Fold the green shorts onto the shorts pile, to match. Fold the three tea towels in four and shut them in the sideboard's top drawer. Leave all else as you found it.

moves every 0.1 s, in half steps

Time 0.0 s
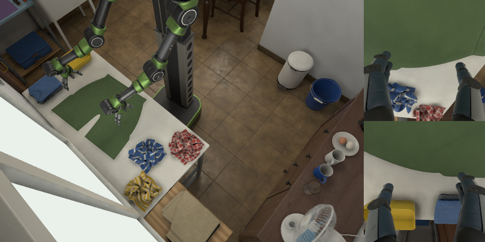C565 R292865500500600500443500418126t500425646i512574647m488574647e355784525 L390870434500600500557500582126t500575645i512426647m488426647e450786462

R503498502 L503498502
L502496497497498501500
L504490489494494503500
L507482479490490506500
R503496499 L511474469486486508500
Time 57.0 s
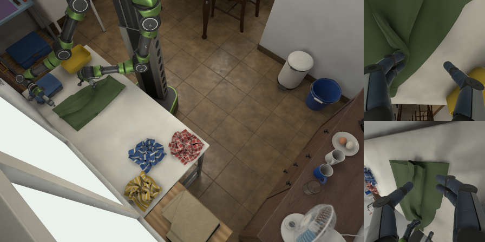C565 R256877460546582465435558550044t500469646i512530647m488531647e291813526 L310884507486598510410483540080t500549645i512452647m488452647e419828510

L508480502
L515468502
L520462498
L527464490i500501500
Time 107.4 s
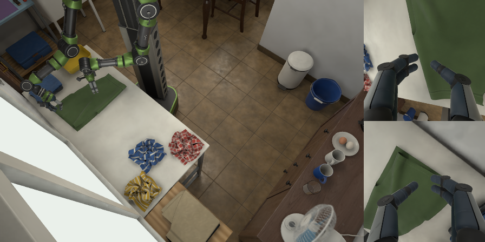C565 R275868445514596475401514499025t500479645i512521646m488521646e310800519 L335864477506590457460542581023t500520645i512480646m488480646e423809508

R569514473488464516500t500503499i500497499m500497499 L527514412493530496500t500498499i500503499m500502499
R570514475489464515500t500500501i500499500m500499500 L528514415495530497500t500501501i500500501m500501501
R570514478489462515500t500503500i500499500m500498500 L530516420496530495500t500498500i500502500m500501500
R568512479489462515500t500500501m500500501 L532516424498530496500t500500501i500500501m500501501
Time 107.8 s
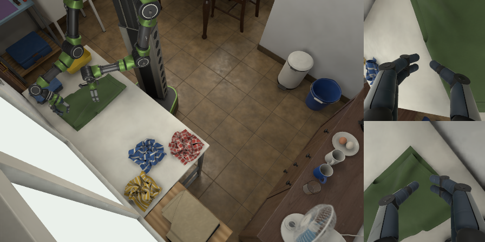C565 R286871440511595471403504478021t500481645i512519646m488519646e316802519 L339866462500588453475545586021t500519645i512482647m488481646e424809505

R568512482489462515500t500503499i500498500m500498500 L533516427499530497500t500497499i500503499m500502499
R569512484490462513500t500499500i500501500m500501500 L535516430499530497500t500501500i500501500m500501500
R570512487489462512500i500499501m500499500 L537516436501530498500t500500501
R571512488489462512500t500499500i500501500m500501500 L539516440501530498500t500501500m500499500
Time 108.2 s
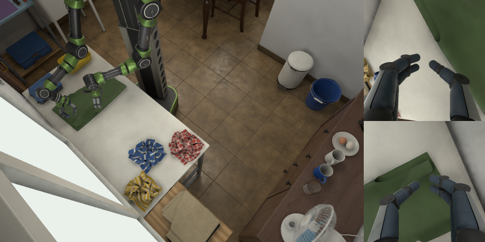C565 R298873437510594468410495457020t500481645i512519646m488518646e322804519 L344869450493588454492545589018t500518645i512483646m488483646e425809502

R570510490489462512500t500503499i500498499m500497499 L542516443503530499500t500497499i500502499m500502499
R569508491489462512500t500501500i500498500m500499500 L542516448504530500500t500499500i500501500m500500501
R570508494490462510500t500503500i500498500m500498500 L544516451504530500500t500496499i500503499m500502499
R571508497490462510500t500500501i500499501 L545516454506530501500t500500501i500500501m500501501
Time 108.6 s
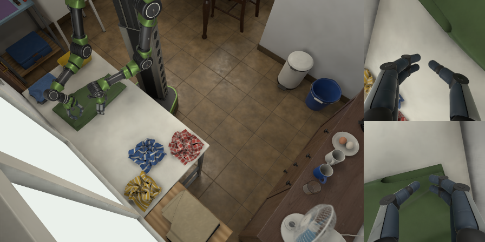C565 R309875435512593464422486438017t500483645i512517646m488517646e327806520 L351872441485590458507543590016t500517645i512484646m488483646e427809500

R570508499490462510500t500503499i500499499m500498499 L544516459505530503500t500498500i500502500m500502500
R571508501491462508500t500500501i500499500m500499500 L545516461507528504500t500501501i500499501m500499501
R570508503492460509500 L547514467509528505500m500501500
R570506506492460509500t500499501i500501501m500502501 L547514470509528505500i500499500
